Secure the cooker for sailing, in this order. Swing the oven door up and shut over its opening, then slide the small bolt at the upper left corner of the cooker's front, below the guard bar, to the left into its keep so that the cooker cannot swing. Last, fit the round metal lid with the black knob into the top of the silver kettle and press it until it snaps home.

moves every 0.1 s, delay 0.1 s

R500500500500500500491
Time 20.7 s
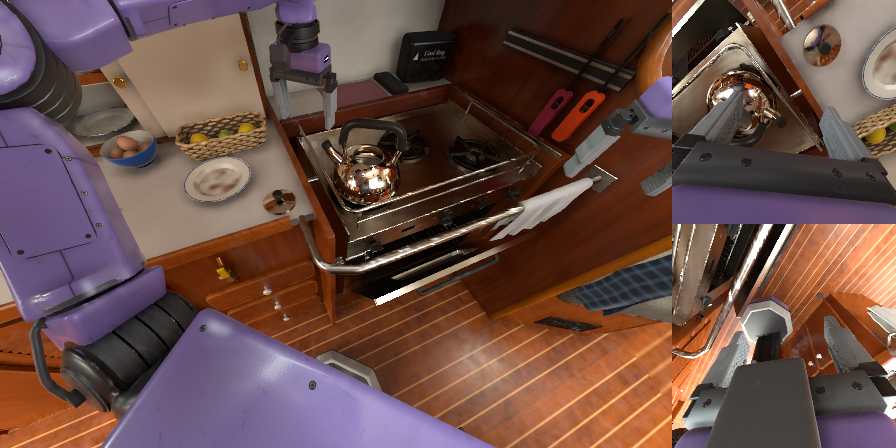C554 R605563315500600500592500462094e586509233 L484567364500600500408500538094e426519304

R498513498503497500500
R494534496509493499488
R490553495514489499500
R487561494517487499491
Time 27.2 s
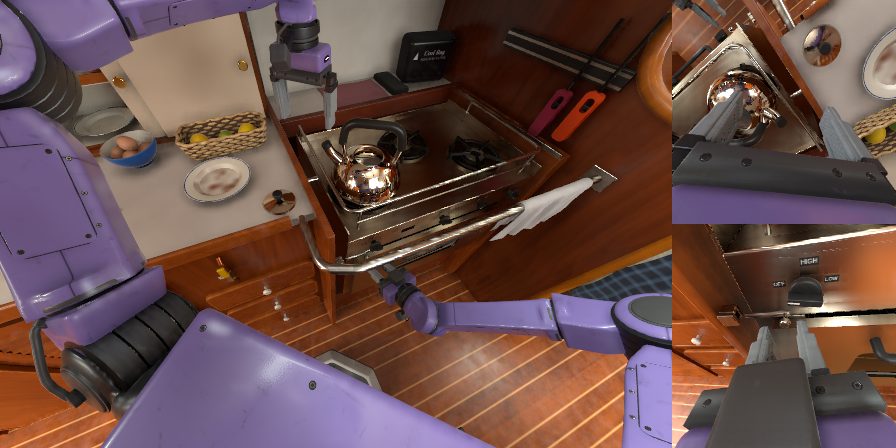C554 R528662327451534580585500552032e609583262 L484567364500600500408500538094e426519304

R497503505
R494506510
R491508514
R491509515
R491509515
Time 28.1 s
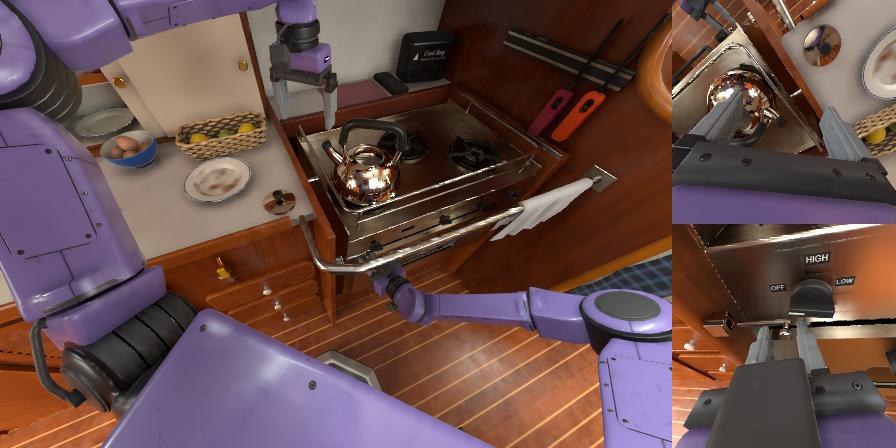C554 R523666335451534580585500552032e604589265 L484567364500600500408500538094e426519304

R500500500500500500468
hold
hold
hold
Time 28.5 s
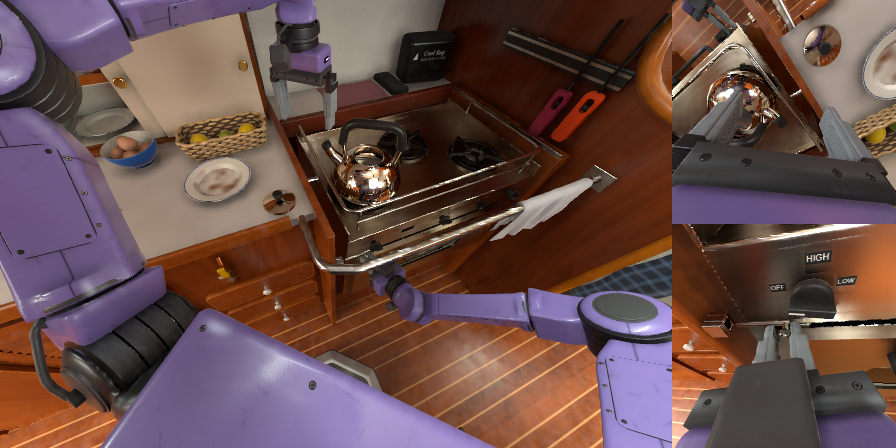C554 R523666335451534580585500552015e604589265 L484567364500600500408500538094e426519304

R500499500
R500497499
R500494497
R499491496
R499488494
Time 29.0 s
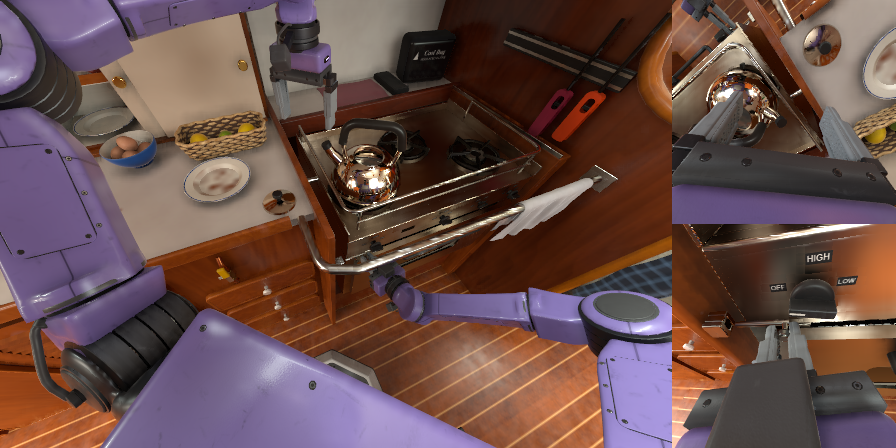C554 R523666334451535580585500552015e604589265 L484567364500600500408500538094e426519303

hold
hold
hold
R499491496
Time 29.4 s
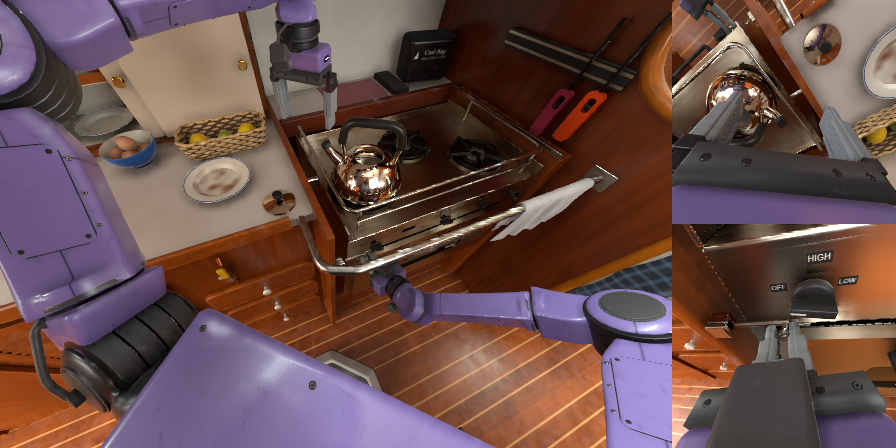C554 R523665334452536580586500552015e605587264 L484567364500600500408500538094e426519303

hold
R498493496
R496493495
R492493494
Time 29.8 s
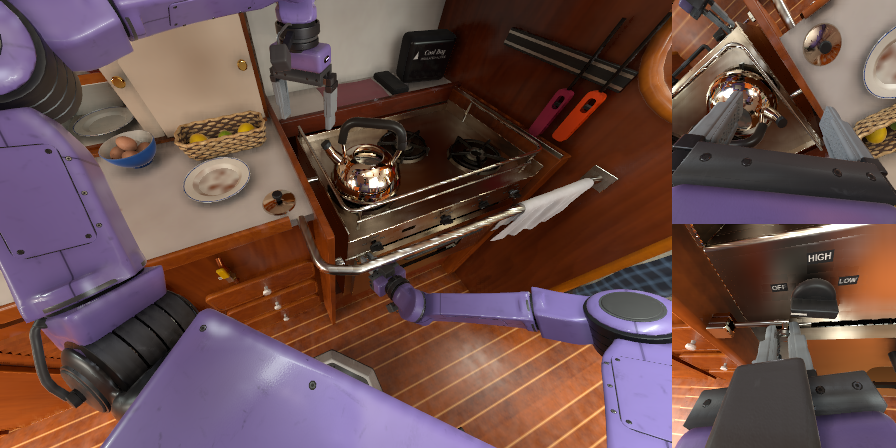C554 R523665333452536580586500552015e605587264 L484567364500600500408500538094e426519303

R489494493
R486495492
R484496492
R483498492
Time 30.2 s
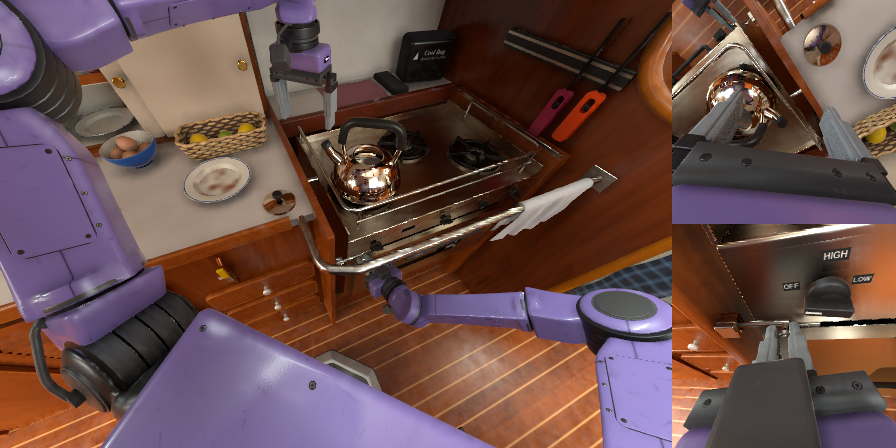C554 R519665332452536580586500552015e604588265 L484567364500600500408500538094e426519303

R487498494
hold
hold
hold
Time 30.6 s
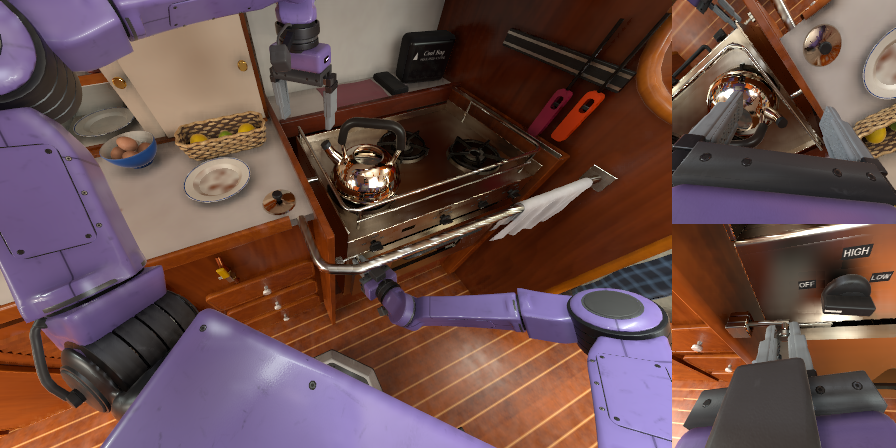C554 R516665332452535581586500551015e602590266 L484567364500600500408500538094e426519304

hold
R498499498500499500517 L499499499500522500500
R500499499 L499499499500544500500
R502501501500499500500 L499500499500562500500e488519515
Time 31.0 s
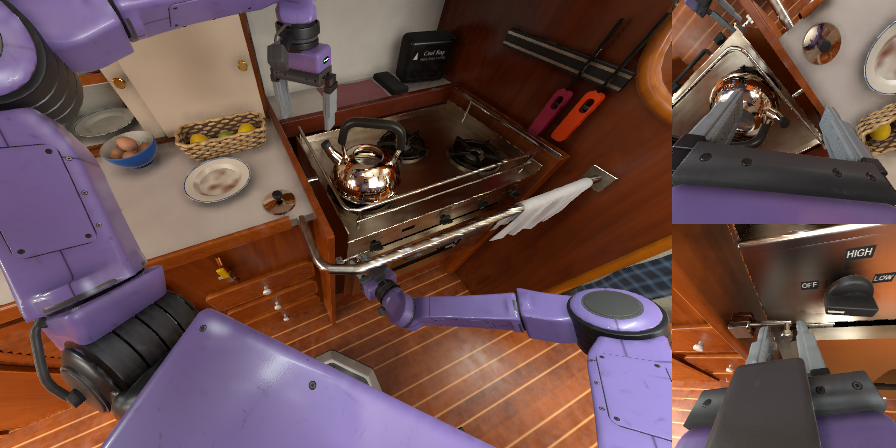C554 R516665331451535580586500552032e602590267 L484567365500600500413500549094e426519304

R503500500 L500500500500567500500
R506498493 L500501501500568500500
R510494485 L500500500500568500500e491521515
R513492478e515492489 L500500499500567500500
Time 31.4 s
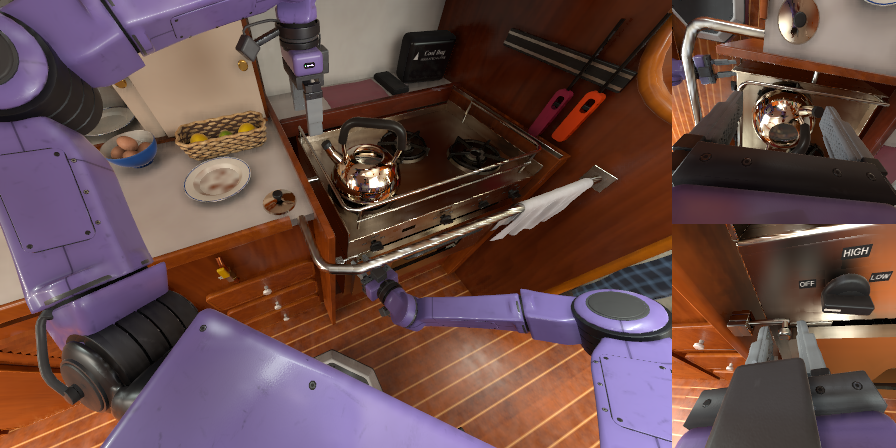C554 R517665330451535580585500552032e603590266 L484567364500600500473500596094e422525309

R514492475e517491487 L499501498500564501495
R516496473e517494485 L493511497503549506500
R519500471e519497481 L486522495507532510492
R521503468e519499479 L482529492511519513500
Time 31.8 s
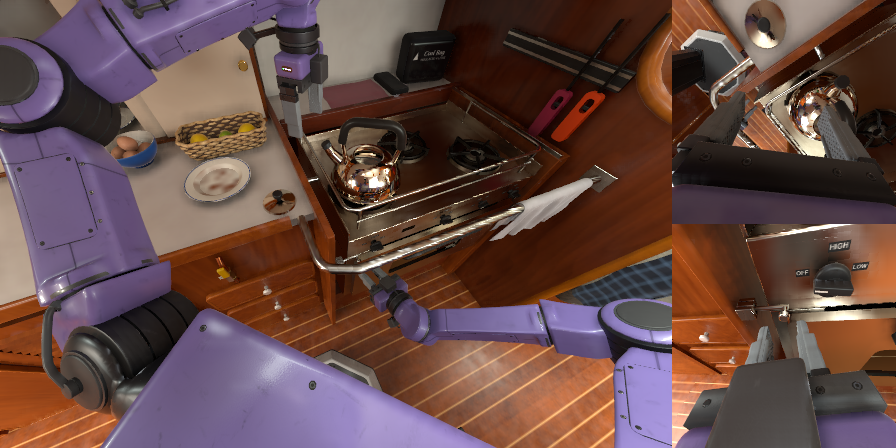C554 R522663322451535580585500552032e609587262 L483569364497600502540499591084e420532314

R521504466 L480531491512514514495
R522506465 L480531490513513515500
R521506467 L480532491513513515495
R515505477 L480532491513513515500
